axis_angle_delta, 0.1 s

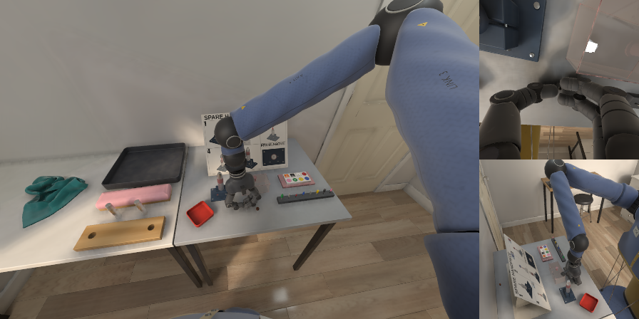R 523 18 5, -6 -15 -99, 40 -91 11, 0, tips 0 -13 159, 15 11 160, -15 8 159. Base. Camera 140 5 598, 75 7 -66, 9 -100 0

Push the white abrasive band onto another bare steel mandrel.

position: 0.0 0.0 0.1; gripper: 0.0; thumb: 0.0 0.3 -0.1; index: 0.0 -0.3 -0.1; middle: 0.0 0.0 -0.1
base: 0.0 0.0 0.0
